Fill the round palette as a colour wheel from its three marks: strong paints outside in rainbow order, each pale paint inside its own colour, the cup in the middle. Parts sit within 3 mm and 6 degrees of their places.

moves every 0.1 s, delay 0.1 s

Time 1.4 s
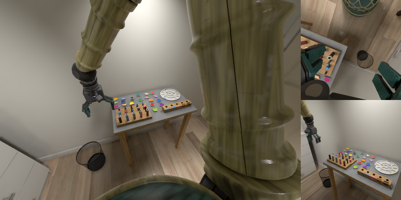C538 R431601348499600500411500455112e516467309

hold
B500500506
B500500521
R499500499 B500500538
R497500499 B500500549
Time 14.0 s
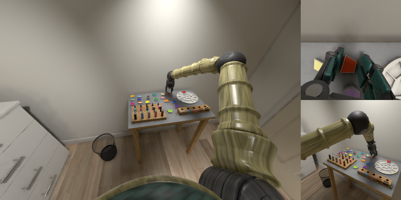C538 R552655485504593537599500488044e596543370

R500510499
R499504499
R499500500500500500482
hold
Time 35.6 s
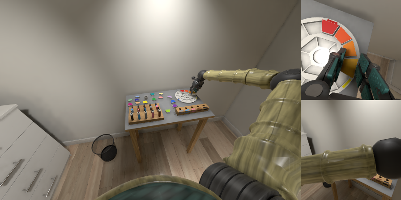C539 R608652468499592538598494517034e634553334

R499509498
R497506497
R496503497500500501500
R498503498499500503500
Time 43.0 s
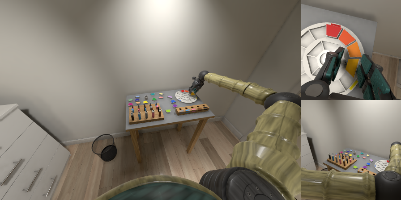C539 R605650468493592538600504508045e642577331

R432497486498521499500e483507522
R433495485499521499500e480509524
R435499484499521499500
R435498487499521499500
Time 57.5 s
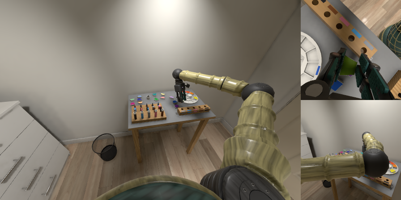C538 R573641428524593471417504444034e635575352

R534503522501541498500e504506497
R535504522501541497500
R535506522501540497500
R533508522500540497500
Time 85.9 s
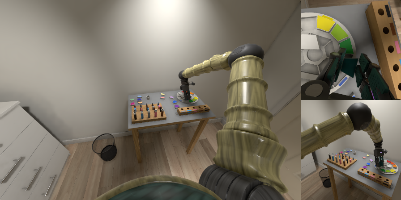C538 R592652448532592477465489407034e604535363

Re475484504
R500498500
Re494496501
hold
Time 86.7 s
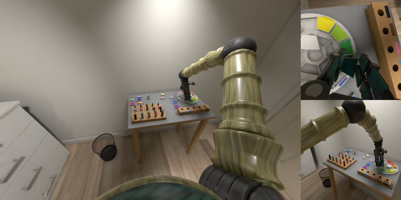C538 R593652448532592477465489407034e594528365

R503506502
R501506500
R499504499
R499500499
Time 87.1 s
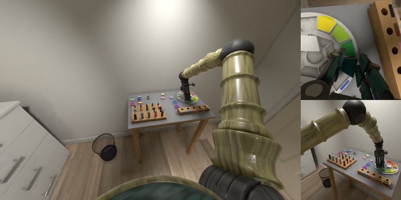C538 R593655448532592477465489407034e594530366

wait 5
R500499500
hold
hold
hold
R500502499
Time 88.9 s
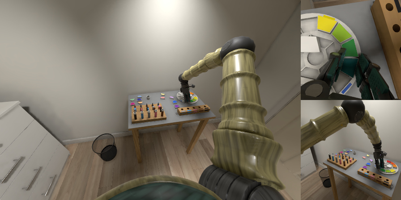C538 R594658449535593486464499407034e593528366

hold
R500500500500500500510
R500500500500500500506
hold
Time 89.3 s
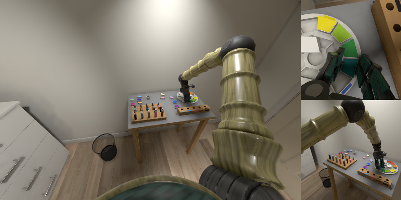C538 R594658449535593486464500407044e592528365

R499499499
R499498499
R499493499
R500488500500502500500
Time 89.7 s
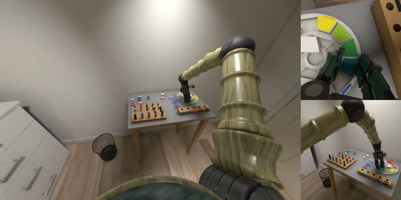C538 R594658448535593486464500407040e592528365

R503485506500510500500
R507485512500521500504e499511505
R510489519500531500500e497522511
R513492522500537500500e494529515
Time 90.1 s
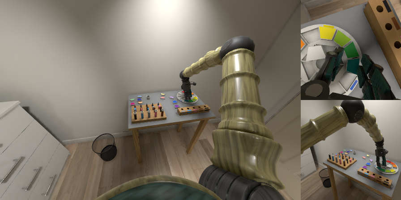C538 R596651452531593479444500417044e592528366

R513494524500540500500e492535517
R512495524500540499500e493540516
R512496523500538499500
R511498522500535500500
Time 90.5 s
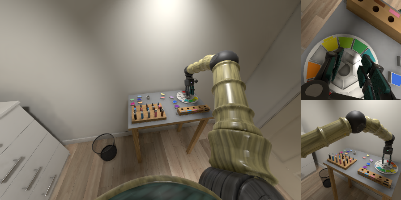C538 R602649462514593465407500463044e589543372

R509500519501530500500
R507502514501523500500
R504503509500515500500
R502503505500509500500
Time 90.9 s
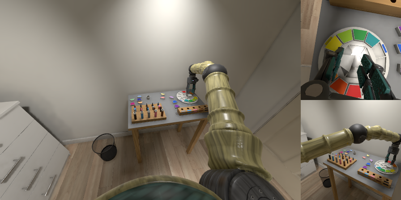C539 R606650470498593462400500503044e587560377

hold
R499499499
hold
hold
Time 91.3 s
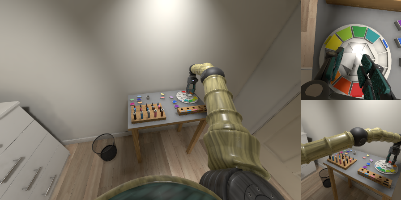C539 R606651471496593462400499509044e585565378

hold
hold
R501504497500501499500
R503509496500503500500
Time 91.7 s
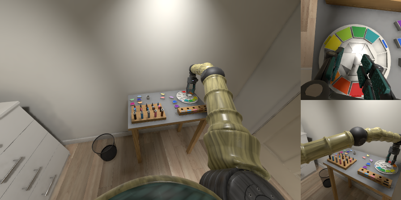C539 R606650471497593462400500509044e586564378

R503511497500502500500
R503511499
R500511500
R499509500
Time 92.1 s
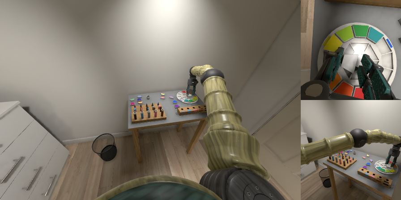C539 R607655470496593462401500511044e587567378

R498505499
R498501498500500500482
hold
hold
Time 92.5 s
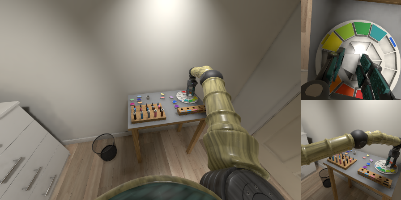C539 R606658470496592462401500511034e586569378

hold
R499498499
R500492499
R499486499501500500500
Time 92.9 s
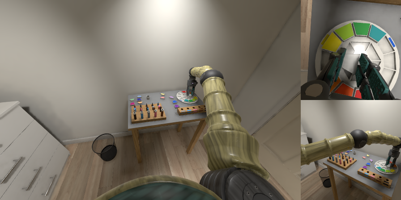C539 R607657470496592462401500511034e586568378

R495484496504497500500e512470492
R490484493506493499500e518456485
R487484491508492499500e523456484
R484486491509491500500e525461482
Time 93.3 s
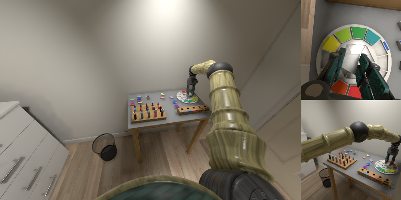C538 R604651468499595468400500504034e591556375

R480490489511488501500e533465476
R475493487514486502500e541471472
R473494485515484503500e546480468
R470495484517482504500e548487466
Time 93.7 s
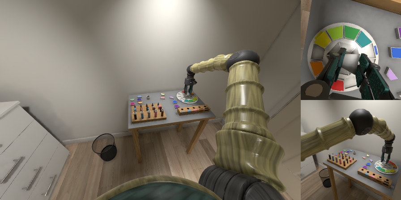C538 R595647464502599486401500485034e605541365

R464497483520479506500e547491465
R459498481522476509500e546497464
R455500479523473513500e550512464
R452503479523471516500e553531465
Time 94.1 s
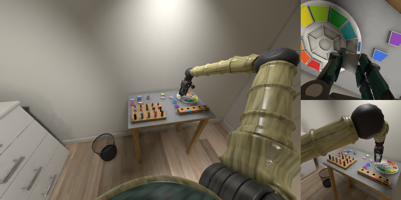C538 R578646457491598517412500453034e625536350

R451506480522470519500
R452508482519471521500
R461507487514476519500
R470507490510481516500
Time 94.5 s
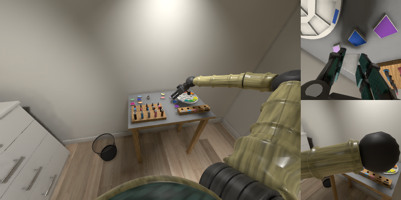C538 R557648448455583533440499420034e645553338

R472507490509483515500
R473509490507484515500e502524502
R474511491506485514500e495516509
R476512493505487513500e492514512
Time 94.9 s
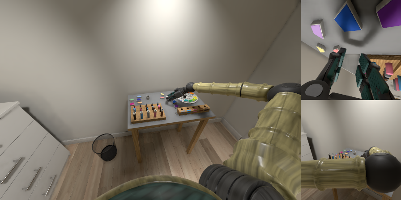C539 R544651444431566528462499407034e647567335

R484512495503492509500e493511510
R492510497501496505500e495509507
R497506498e498506503
Re500503500
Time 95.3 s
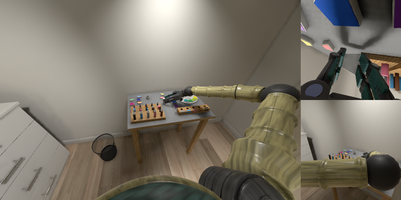C539 R538655442421557522473500404034e644570339

hold
hold
R501505500
R501509500
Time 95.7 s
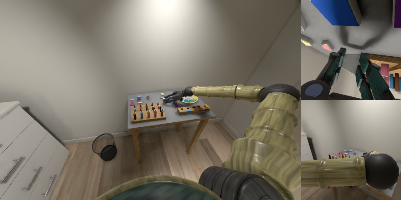C539 R539655442421557522473500404034e645570340

R501510500500500500500
R501508500
R501505500
R500502500500500500528
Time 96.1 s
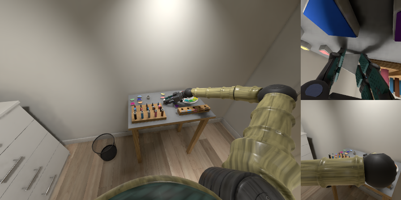C538 R540659443421557522473499404034e645571341

hold
R499500499
hold
hold
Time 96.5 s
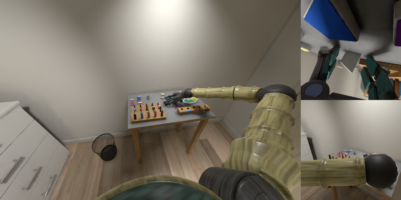C539 R539660443421557522473499404062e644571341

R502497498
R506494497
R511489496
R514484495
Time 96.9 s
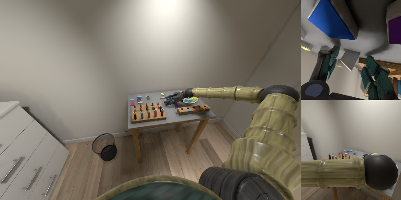C539 R542658442421557522473500404062e646571340

R515482495
R514483496
R508489498
hold
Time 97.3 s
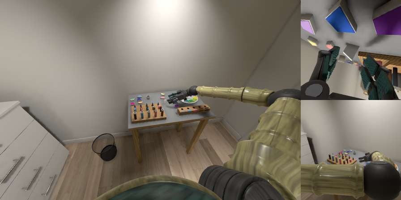C538 R548651441421557522473500404062e651572334

R498499499
hold
hold
hold
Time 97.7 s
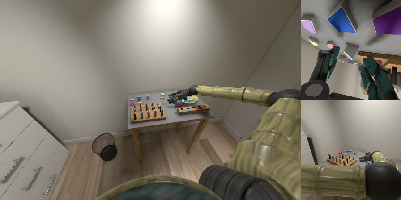C539 R547651440421557522473499404062e651573332

R497498498
hold
hold
hold
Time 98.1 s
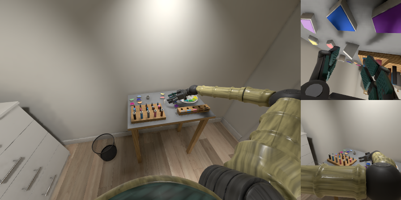C539 R546650440421557522473499404062e650572332

R499499498499503497512
R499499497498507493500
R498498497496511490500
R498499497495514488500
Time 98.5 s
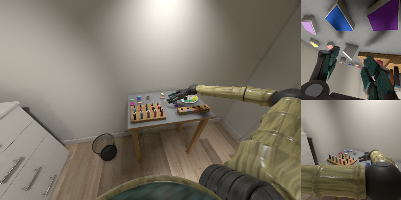C539 R546650439427563526466499406062e651571331

R497498497494515487500e493473505
R497498497493515487500
R497498497492516487500e477451515
R497498497491518487500e472453517
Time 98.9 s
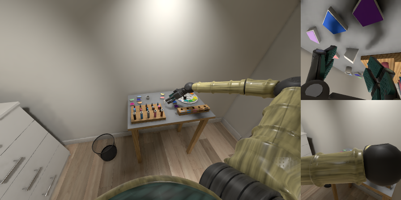C539 R545650438446577534446499416074e647559334

R496498496490518487500e473465517
R495498497487520486500e474478519
R495499498484524486500e464476525
R496499500481526486500e449466530
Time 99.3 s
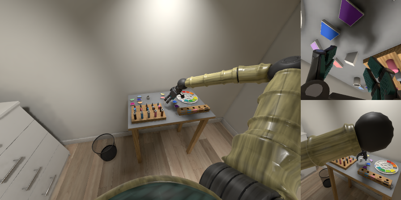C538 R544649438472591532424499435074e637541342

R496499501476530487500e438466534
R493498501472533488500e436480536
R490497502471533491500e443496535
R490497503471532495500e454510531
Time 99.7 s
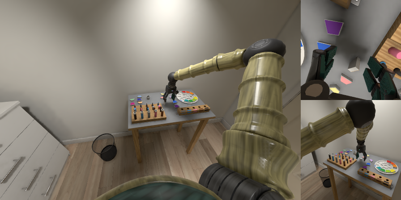C538 R543648438499600503403499476074e613529356

R492499503474528499500e467518525
R494500503479523501500e478520519
R496499502485516502500
R498499500491510502500
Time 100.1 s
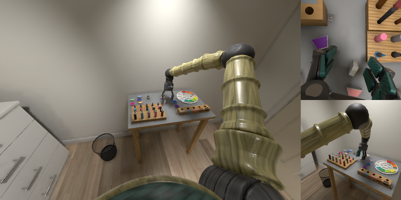C539 R540648439495595468401500515074e597535366

R499499499
R499499500499501500500
hold
hold
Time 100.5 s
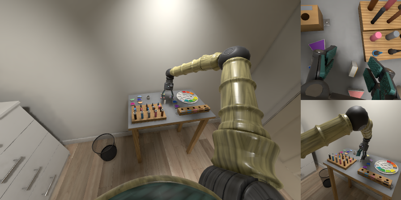C538 R540648440492593463402500521074e596538368

R500499499
hold
R501500499
R502500500
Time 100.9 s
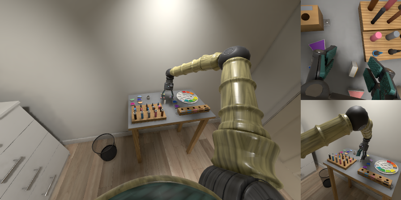C538 R540648440492593463402500521074e596538368

R501500500
hold
hold
R501505499
R502511499
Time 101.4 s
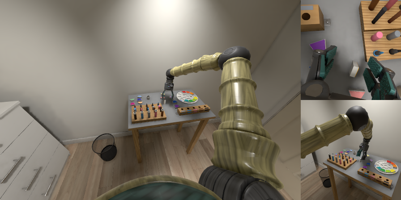C538 R541648440492593463402500521074e596538368

R502516499
R501517500
R500515500
R499510499
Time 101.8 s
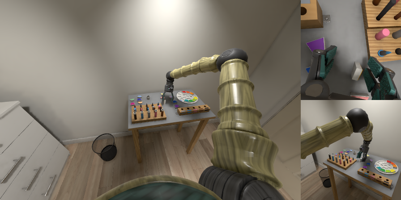C538 R541655440492593463402500521074e595541369

R501505499
R503500499
R505497498
R506496497e509500496
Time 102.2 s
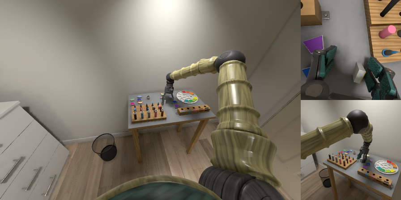C538 R542658440492593463402500521074e595542370

R508495497
R510496497
R510498497
R510500497
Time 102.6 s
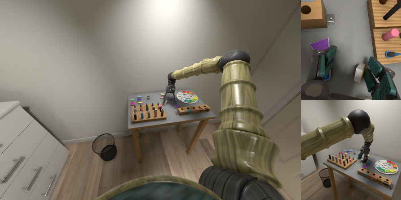C538 R546656439492593463402500521074e599541368

R509499498
R506497499
R496492503
R487489506
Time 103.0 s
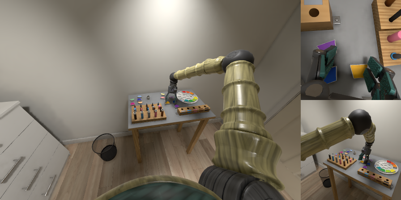C538 R549656438492593463402500521074e601541367

R482492508
R483497507
R490499505
hold
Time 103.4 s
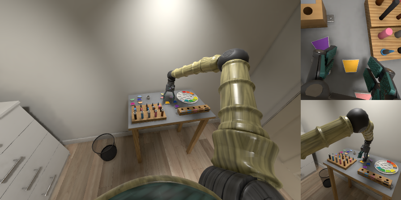C538 R543653441492593463402500521074e596540369

R499499499
hold
hold
hold
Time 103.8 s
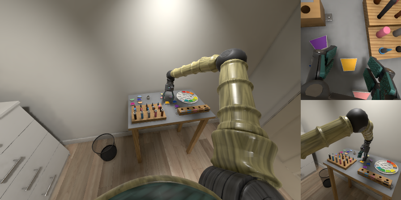C538 R542653442492593463402500521074e595540370

R499500500
hold
R499499500
hold
hold
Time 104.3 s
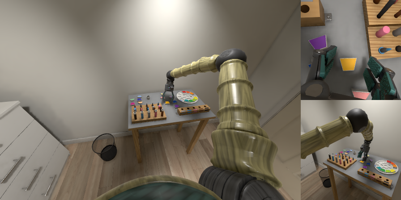C538 R542653442492593463402500521074e595540370

hold
R499499500500505500470
R499499500500511500500e508501497
R499499500500520500500
R498499500500530500500
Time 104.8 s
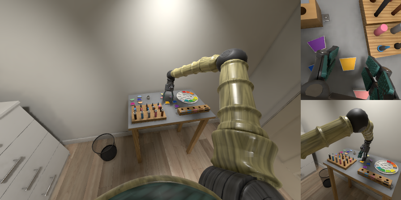C538 R542653442489593464404500529056e596541369

R498499500500538500500e520493488
R497498501500543500500
R498498501500544500500e521487484
R499498501500542499500
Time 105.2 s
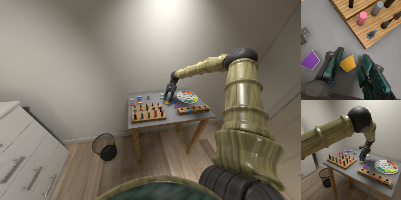C538 R541653442472593474432500574044e603538365

R499499501500536499500e510484487
R499498501501529500500
R500499501501520500500
R500499500500512500500
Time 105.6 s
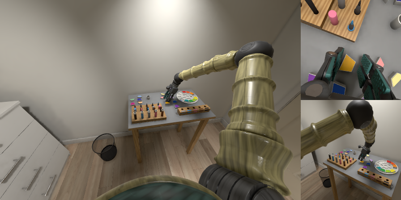C538 R541652443463593493481500598044e608531359

hold
R499499500500501500500
hold
hold
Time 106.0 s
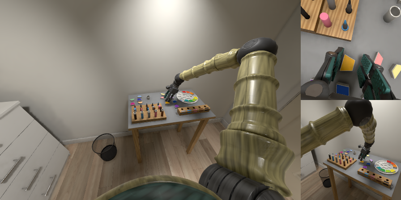C538 R541652443462593497492500600044e608529358

R498508499
R498517498
R499518499
R499512500
